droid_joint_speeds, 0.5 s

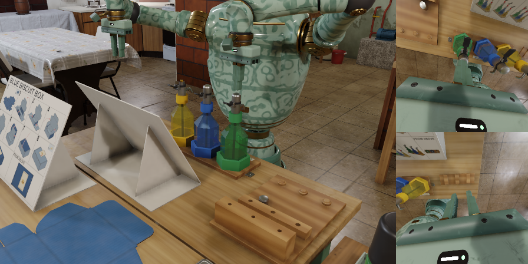R joints 139 81 -105 116 156 -136 87, 392 -408 308, 2 -1 -100, 0 -100 1, 22. L joints 135 30 -110 111 144 -93 89, 437 106 281, 1 -1 -100, -21 -98 0, 0. Torso joints 264. Base. Camera 1355 536 590, -77 -48 -42, -53 85 1

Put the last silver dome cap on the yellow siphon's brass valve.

[0.00, 0.00, 0.00, 0.00, 0.00, 0.00, 0.00, 0.80, -0.29, 0.24, -0.08, -0.22, -0.29, -0.01, -0.37, 1.00, 0.000, 0.000, 0.000, 0.000]
